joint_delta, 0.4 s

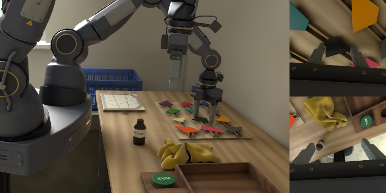R joints -27 32 6 88 -21 73 41, 445 -28 1046, 0 0 -100, 0 -100 0, 110. L joints 8 48 -11 81 -16 47 50, 540 329 828, 0 0 -100, 81 -59 0, 61. Torso joints 513. Base. Camera 500 -893 1244, -15 95 -28, 98 17 7

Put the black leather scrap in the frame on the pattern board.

L498491500502501507499495 B500500500
